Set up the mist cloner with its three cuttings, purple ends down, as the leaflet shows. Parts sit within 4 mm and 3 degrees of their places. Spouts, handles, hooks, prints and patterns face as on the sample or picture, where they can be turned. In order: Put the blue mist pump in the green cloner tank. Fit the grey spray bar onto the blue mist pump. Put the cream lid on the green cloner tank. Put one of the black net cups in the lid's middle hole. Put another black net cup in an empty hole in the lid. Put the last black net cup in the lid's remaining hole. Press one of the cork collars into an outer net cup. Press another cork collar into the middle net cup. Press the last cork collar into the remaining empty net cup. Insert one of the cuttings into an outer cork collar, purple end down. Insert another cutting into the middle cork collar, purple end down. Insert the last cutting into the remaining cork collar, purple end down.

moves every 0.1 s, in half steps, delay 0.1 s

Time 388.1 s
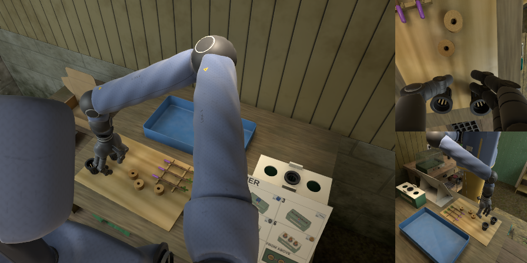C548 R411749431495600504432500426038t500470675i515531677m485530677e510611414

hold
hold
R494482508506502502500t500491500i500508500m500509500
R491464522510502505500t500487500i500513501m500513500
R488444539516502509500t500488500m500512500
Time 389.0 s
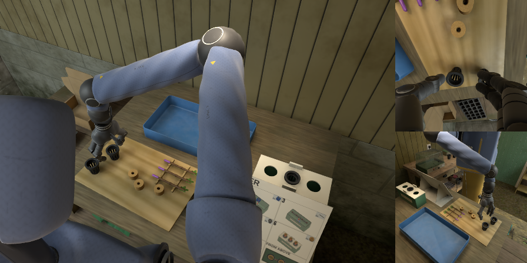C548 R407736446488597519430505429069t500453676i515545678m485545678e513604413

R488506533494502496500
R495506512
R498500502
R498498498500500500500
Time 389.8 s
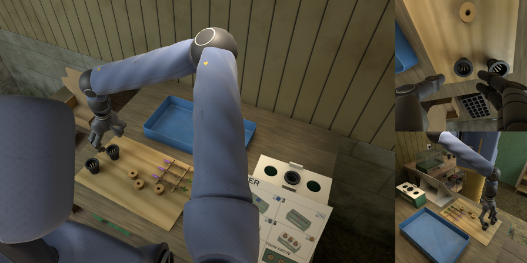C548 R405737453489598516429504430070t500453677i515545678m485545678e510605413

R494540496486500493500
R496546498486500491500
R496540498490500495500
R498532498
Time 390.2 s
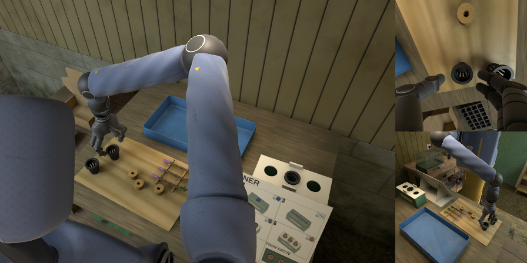C548 R405745453494600507429501429070t500453677i515545678m485545678e503612414

R502516498500500498500
hold
hold
Rt500504500i500496500m500496500
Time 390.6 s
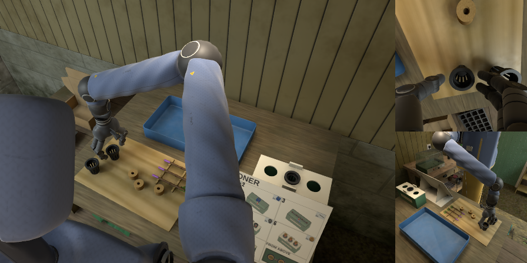C548 R405750453496600505429500429070t500453677i515545678m485545678e501615415

Rt500512500i500488500m500488500
Rt500512500i500488500m500488500
Rt500502500i500498500m500498500
Rt500505499i500496499m500496499
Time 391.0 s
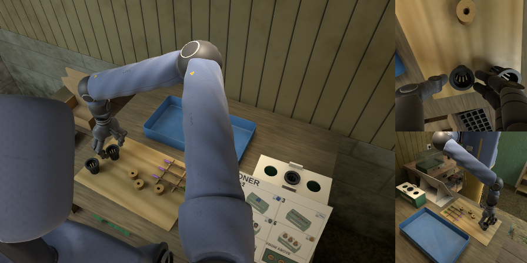C548 R405750453496600505429500429052t500462677i515537678m485537678e501615415

Rt500510497i500494498m500493498
Rt500513497i500490498m500490498
hold
Ri500491499m500490498
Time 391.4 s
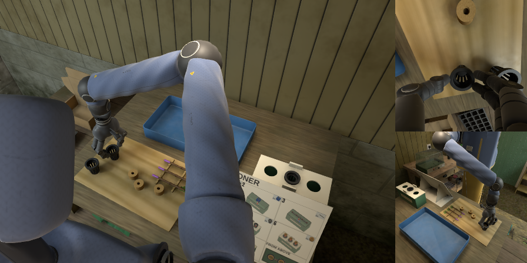C548 R405749453496600505429500429048t500464676i515535677m485535678e501615415

Rt500511498
hold
R498494498
R498480498e500488498
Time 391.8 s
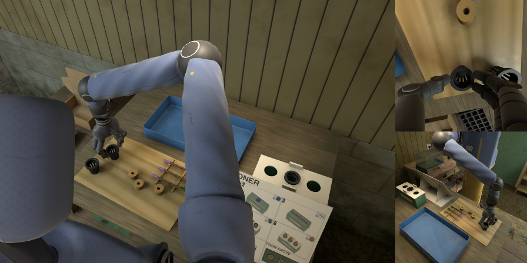C548 R405749453496600505429500429047t500465676i515534678m485535678e501615415

R502462498e502472496
R514446495
R527438489502500500500
R555440483506502502500
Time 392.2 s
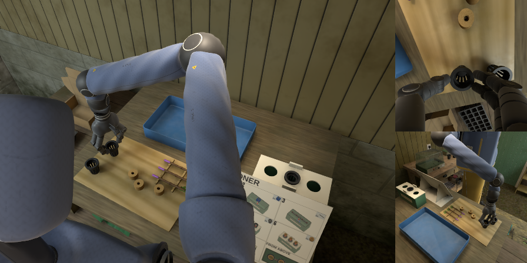C548 R406741452496600505429501429047t500465676i515534678m485535678e502609414

R579446478510502501500
R591448477510504499500e595456485
R593450475510504499500e593454479
R591452475510504499500e595454475
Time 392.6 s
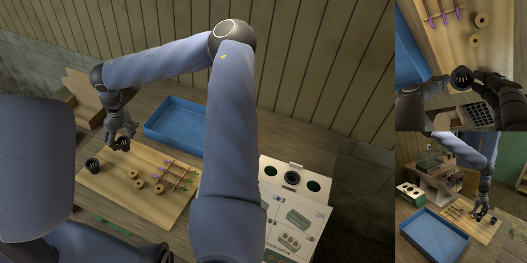C548 R424729448495599513428506431047t500465676i515534678m485535678e521599411

R589452473510502499500e595458471
R589450475510502499500e592460467
R589450475510504499500e592462463
R589450475510504499500e592464459
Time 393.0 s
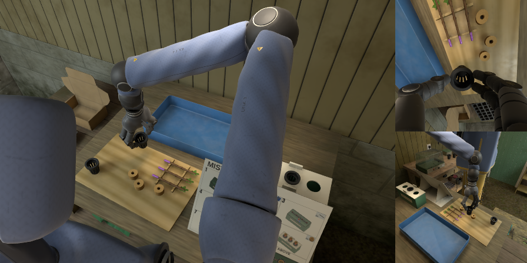C548 R447717442495597523426512434047t500465676i515534678m485535678e547586402

R589452475510502499500e592466453
R591454475508502500500e594470449
R591454475508504500500e593472445
R593458475508504498500e591478443
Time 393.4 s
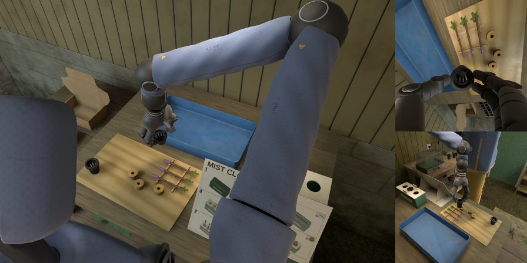C548 R468707437495595531424516437047t500465676i515534678m485535678e567578390

R593464475508504498500e589484441
R595466475506504498500e587490437
R595470475506504496500e587494435
R597476473504504496500e585496432
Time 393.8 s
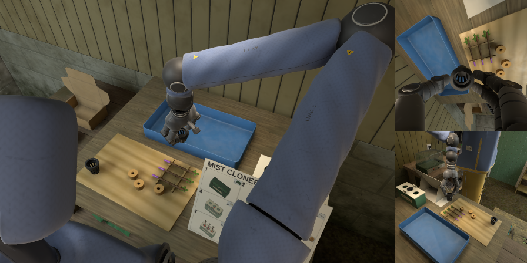C548 R486701432496593535423520439047t500465676i515534678m485535678e582575380

R599480473502504496500e582500428
R599484475502504494500e580506428
R599488475502504494500e576510426
R599490475500504492500
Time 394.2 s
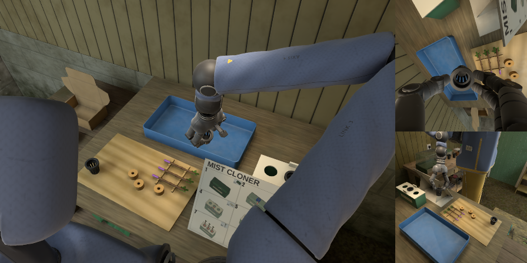C548 R509697427500593538422524442047t500465676i515534678m485535678e600575363

R599496473500504492500
R597498475498506494500e566524427
R599502475496506494500e562524425
R599504475494504494500e562530423
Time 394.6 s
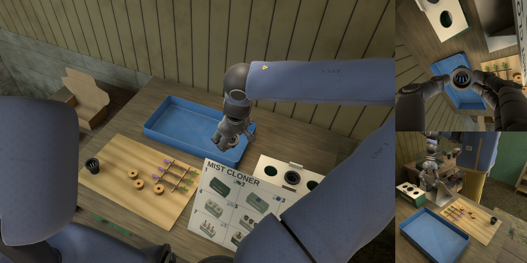C548 R532697421505593536421526444047t500465676i515534678m485535678e615578347

R599506477490504497500e560536421
R599512477484504501500e556542423
R597518479480504503500e551544431
R581524484474502509500e536538452
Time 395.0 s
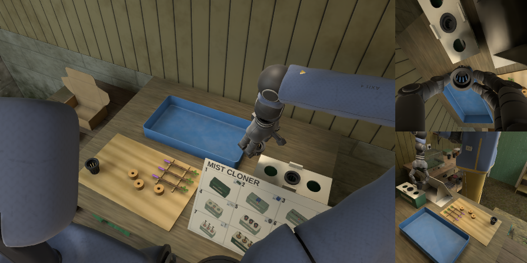C548 R557700415505597526420519444047t500465676i515534678m485535678e630587326

R563532487471500512500e521532477
R546544492474500509500e512530497
R532550494480502507500e506530508
R516546495488502505500e505526510
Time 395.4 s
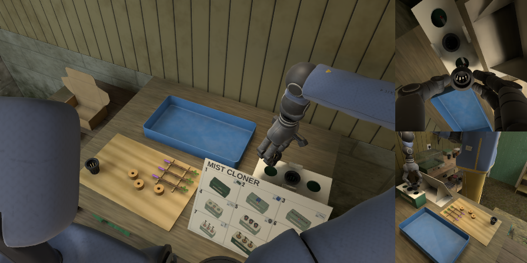C548 R568710413497600507418501442047t500465676i515534678m485535678e633594324

R502534496e504520506
R498516496e504514502
Re502506500
R496498498
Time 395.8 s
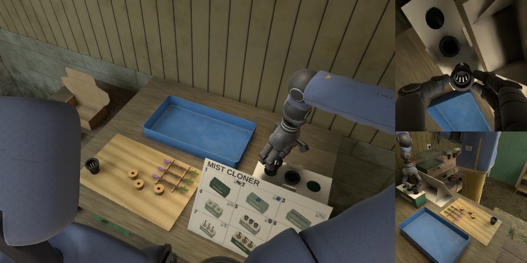C548 R569715412496600505418499442047t500465676i515534678m485535678e634596325

hold
hold
hold
R498496498
hold
